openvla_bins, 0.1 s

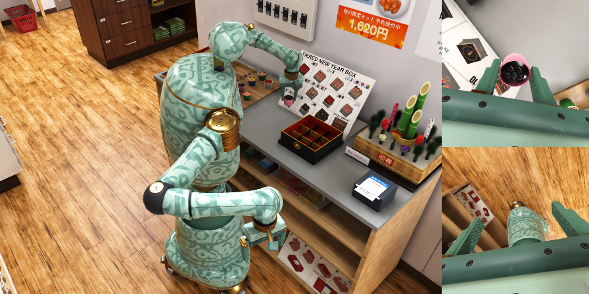R 126 306 1109, 5 76 65, -91 30 -28, 110. L 332 -240 1811, 2 76 64, -99 -4 9, 47. Base. Camera 1112, -4 -76 -65

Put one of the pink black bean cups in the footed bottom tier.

128 128 128 128 128 128 255 137 137 115 128 128 128 97 128 128 128
